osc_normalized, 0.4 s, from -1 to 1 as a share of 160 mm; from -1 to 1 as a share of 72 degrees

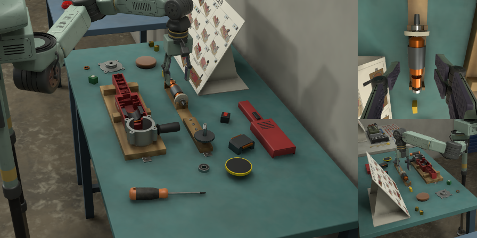R 674 22 92, 0 0 -100, -100 0 0, 56. Base. Camera 178 -1494 974, 26 79 -55, 95 -30 3

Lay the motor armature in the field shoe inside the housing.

[0.014, -0.016, -0.194, 0.000, 0.000, 0.000, 0.06, 0.000, 0.000, 0.000]
